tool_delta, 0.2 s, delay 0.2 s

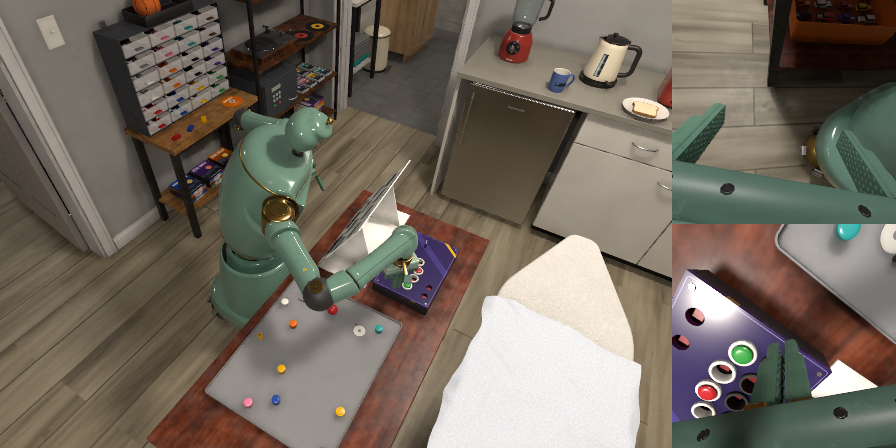R 225 1114 843, 1 100 0, -94 1 -33, 4. L -69 1372 1570, 45 77 -45, -71 0 -70, 110. Base. Camera 1930, 2 71 71, 100 -3 0

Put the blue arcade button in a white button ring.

R542590498499500515534 B500500500
